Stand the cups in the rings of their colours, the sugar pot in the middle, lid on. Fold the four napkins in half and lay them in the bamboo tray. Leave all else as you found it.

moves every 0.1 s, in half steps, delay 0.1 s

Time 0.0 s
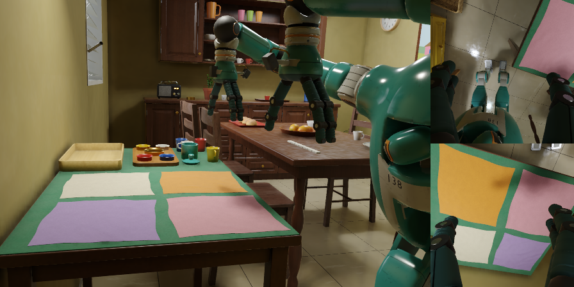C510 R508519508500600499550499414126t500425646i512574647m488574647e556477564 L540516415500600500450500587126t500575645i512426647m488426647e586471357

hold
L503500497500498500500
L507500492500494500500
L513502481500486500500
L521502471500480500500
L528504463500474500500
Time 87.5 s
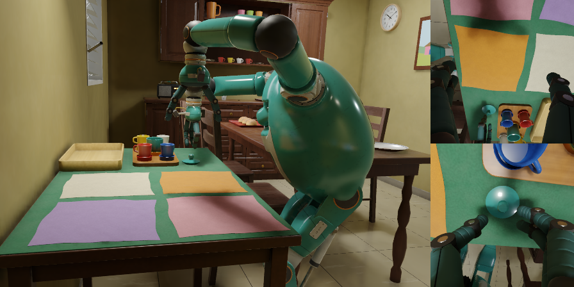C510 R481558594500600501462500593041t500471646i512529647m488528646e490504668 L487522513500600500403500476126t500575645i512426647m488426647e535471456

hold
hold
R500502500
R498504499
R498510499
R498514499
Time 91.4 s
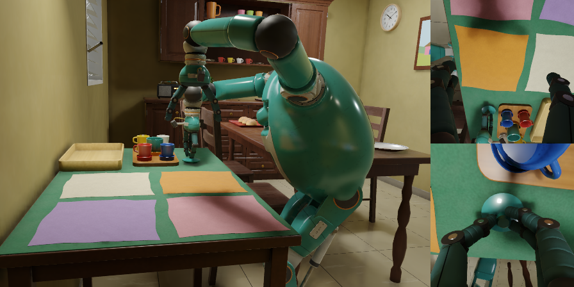C510 R480567594500600500463500593012t500484645i512512647m488515647e491509667 L487522513500600500403500476126t500575645i512426647m488426647e535471456

R500456500
R500450500t500510496i500494498m500491497e494466498
R501448498t500511495i500493497m500490496
R500448500t500512495
R500448500m500489496
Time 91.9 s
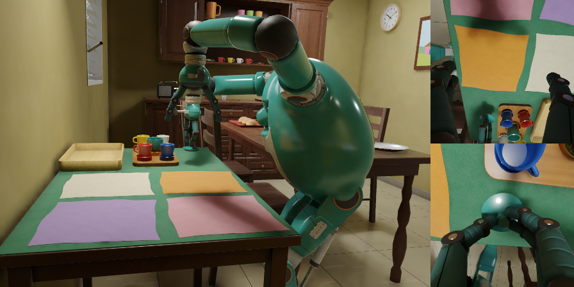C510 R480554594500600499463500593012t500485645i512512646m488516647e490502667 L487522513500600500403500476126t500575645i512426647m488426647e535471456

R500450500t500511496
R497454503
R490462505
R480470510
R471482515
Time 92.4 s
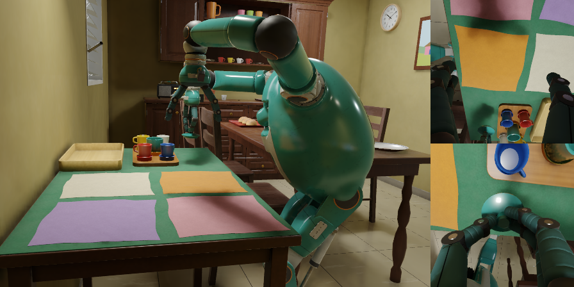C510 R478542594500600499463500593012t500485645i512511646m488516647e490495667 L487522513500600500403500476126t500575645i512426647m488426647e535471456

R464490519502500501500
R457496521
R452500521
R454500522
R454500522
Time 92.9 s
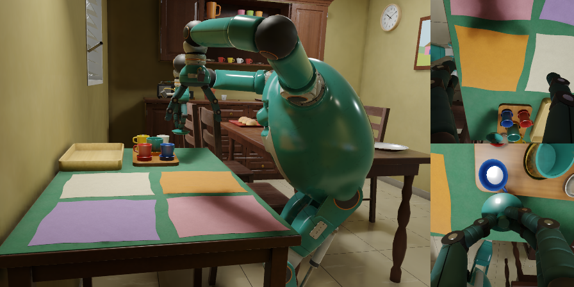C510 R467540600499600500463500593012t500485645i512511646m488516647e490494669 L487522513500600500403500476126t500575645i512426647m488426647e535471456

R454500522
R454500522500500500500
R454500522
R454500522
R454498522
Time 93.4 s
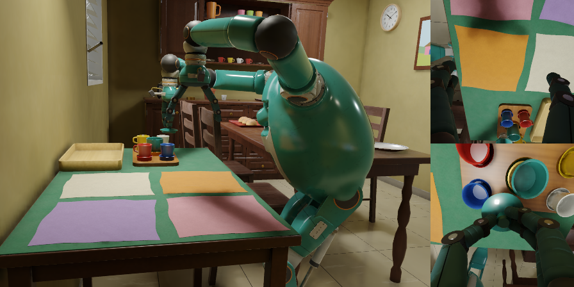C510 R454540606500600500463500593012t500485645i512511646m488516647e491494670 L487522513500600500403500476126t500575645i512426647m488426647e535471456

R454498522e499490496
R457498521
R460498518
R465502515
R475500512t500508497i500496499m500491497
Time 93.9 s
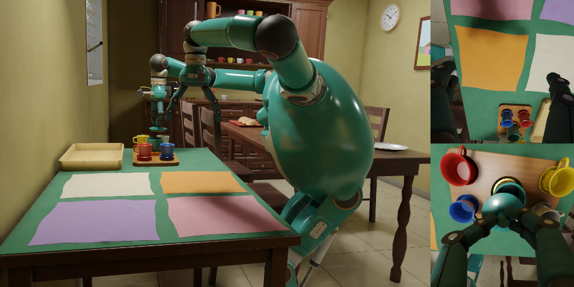C510 R442540611499600500463500593012t500485645i512511646m488516647e490493668 L487522513500600500403500476126t500575645i512426647m488426647e535471456

R485500507
hold
R499500502
hold
hold
hold
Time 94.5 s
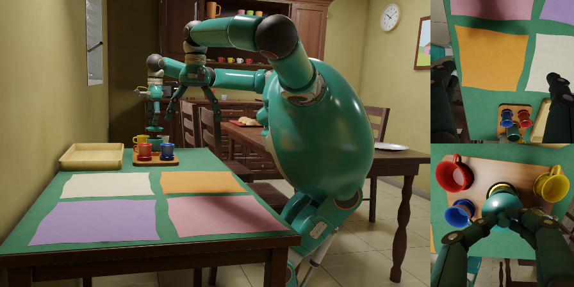C510 R440540613499600500463500593012t500484645i512512647m488516647e490493667 L487522513500600500403500476126t500575645i512426647m488426647e535471456

R500502500
R500504500501500498500
R500508500
R500510500
R500512500
R500512500
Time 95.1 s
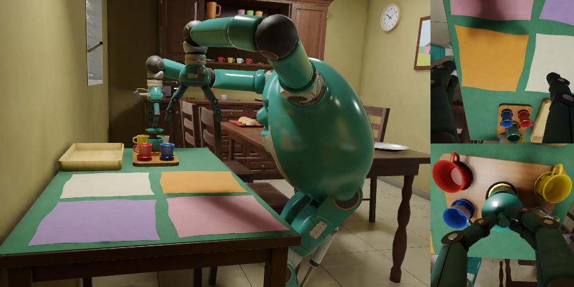C510 R440542613500600500463500593012t500484645i512512647m488516647e490493667 L487522513500600500403500476126t500575645i512426647m488426647e535471456

R500510500
R502510501
R502510501
R500512500
R500512500499500497500
